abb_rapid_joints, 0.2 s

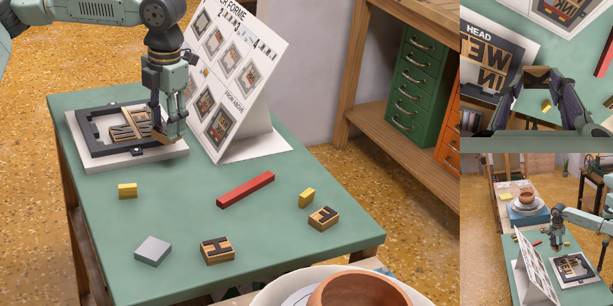R joints -67 112 73 112 63 96 -69, 640 39 100, 0 0 -100, 33 -94 0, 49. Torso joints 568. Base. Camera 253 -916 713, 41 73 -55, 88 -47 4
MoveAbsJ [-67.2,112.4,73.2,112.0,63.1,95.8,-69.1], vmax, fine, tool0;
g_MoveTo 48.8;
Set_torso [567.7];
Set_base [0.0,0.0,0.0];

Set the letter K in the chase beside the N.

MoveAbsJ [-75.8,111.6,72.1,114.3,63.0,96.1,-84.0], vmax, fine, tool0;
g_MoveTo 39.0;
Set_torso [569.4];
Set_base [-0.2,0.0,0.0];
